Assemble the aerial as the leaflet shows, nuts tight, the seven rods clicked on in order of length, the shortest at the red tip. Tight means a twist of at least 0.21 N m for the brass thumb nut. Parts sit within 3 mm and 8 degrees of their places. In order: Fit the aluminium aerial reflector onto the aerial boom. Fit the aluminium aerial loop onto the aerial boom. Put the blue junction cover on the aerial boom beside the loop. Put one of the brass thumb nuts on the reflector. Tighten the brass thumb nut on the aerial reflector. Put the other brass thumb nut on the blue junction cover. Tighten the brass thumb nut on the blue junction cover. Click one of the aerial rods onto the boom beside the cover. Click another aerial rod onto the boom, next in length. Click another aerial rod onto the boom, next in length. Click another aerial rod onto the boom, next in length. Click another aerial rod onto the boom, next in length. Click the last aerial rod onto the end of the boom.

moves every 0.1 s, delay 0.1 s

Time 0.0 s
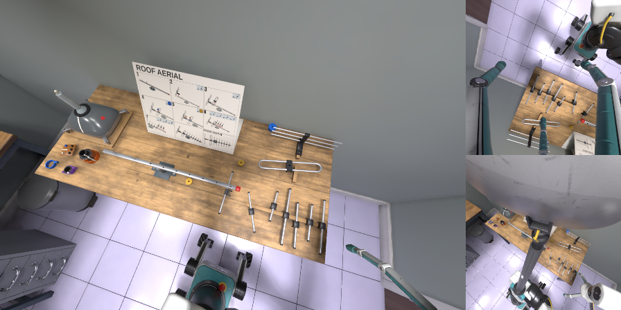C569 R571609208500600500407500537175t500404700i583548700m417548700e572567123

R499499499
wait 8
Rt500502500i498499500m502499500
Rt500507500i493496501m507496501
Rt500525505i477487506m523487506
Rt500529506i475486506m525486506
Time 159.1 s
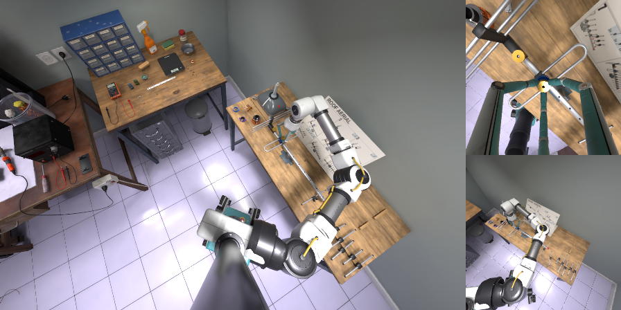C569 R576727364499600500567500425023t500482698i515509699m485510699e616664284

R498498500500565499500t500511497i485493495m515491495
R499498499500565500500t500510497i486494495m514492495
R499498499500565500500
R499498499500565500500i486493495
R498498499500566499500
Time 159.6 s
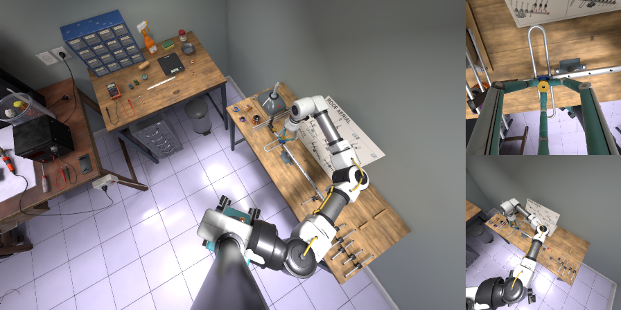C569 R576727364500600500473500404023t500482698i515509699m485509699e616665284

R498498499500566500500
R498498499500565500500t500511497i484492495m516490494
R499498499500565500500t500510497i486493495m514492495
R498498500500565499500
R498498500500566500500
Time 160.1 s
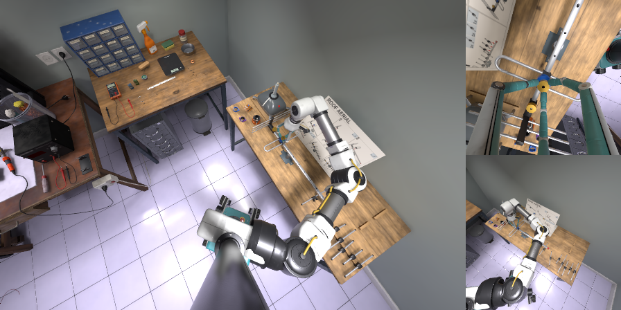C569 R576727364500600500404500471023t500482698i515509699m485509699e615668284

R498498499500565500500e496510501
R499498499500565500500t500511497i483493494m516490494
R498498499500562500500t500509497i485494495m514491495
R499498500500543500500i486494495
R499498499500522500500m514492495
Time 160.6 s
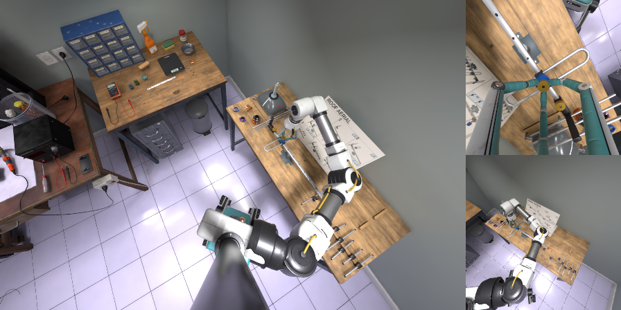C569 R576728364500600500424500565023t500482698i515509699m485509699e614672285

hold
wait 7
Rt500505499i493496498m507496498
Rt500499500i500500501m500500501
Ri501501500m499500500
R499498500t500498500i501501500m499501500
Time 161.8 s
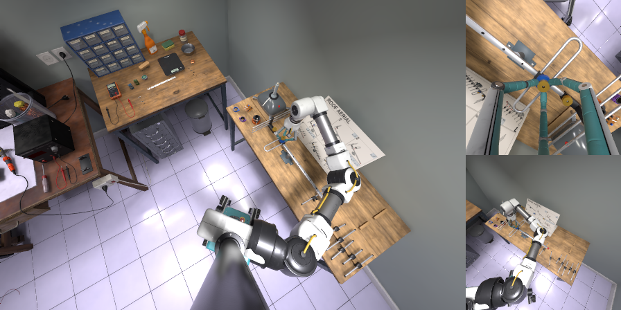C569 R576727364500600500438500578025t500481699i516510700m484510700e614672285

Rt500498500i501501499m499501499
Rt500498500i502501500m498501500
Rt500499500m498501500
Ri502501500m497501500
R498498499500488500500t500499501
R498498499500467500500t500498501
R499497499500447499500i501500500
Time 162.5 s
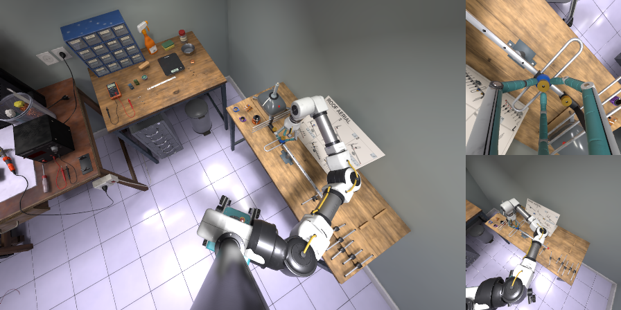C569 R576727364500600500432500573033t500478699i520512699m480512699e614672285

R499498499500438499500t500499500
R499498499500435500500t500499500
R499499499500435500500
R499499499500435500500
R498499499500435500500
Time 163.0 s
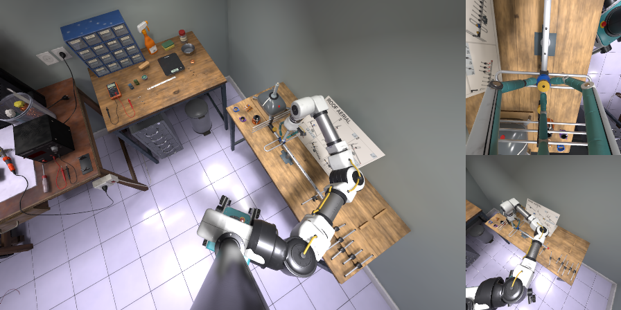C569 R576727364500600500401500487034t500476699i520512699m480512699e615669285

R498498499500435500500
R499498499500435500500
R499499499500435500500
R499499500500435500500
R499499500500434500500
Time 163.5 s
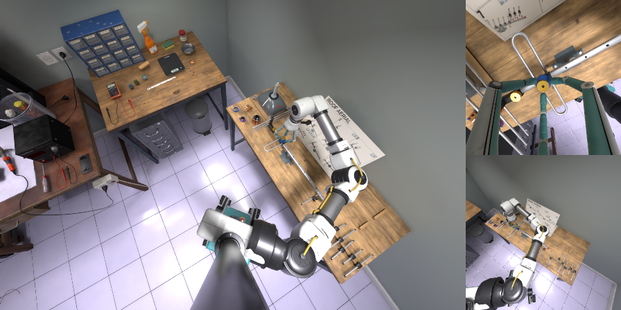C569 R576727364500600500458500409034t500476699i520512699m480512699e616666285

R499498500500434500500
R499498499500435500500
R499499499500435500500
R499499499500435500500
R499499499500435500500
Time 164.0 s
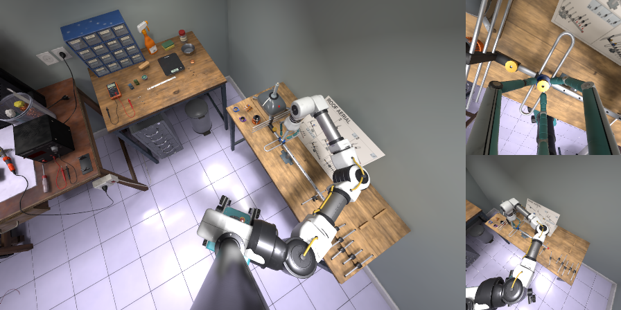C569 R576727364500600500554500416034t500476699i520512699m480512699e616664285

R499498499500435500500
R499499499500435500500
R498499500500435501500
R498499500500435501500
R498499500500435500500
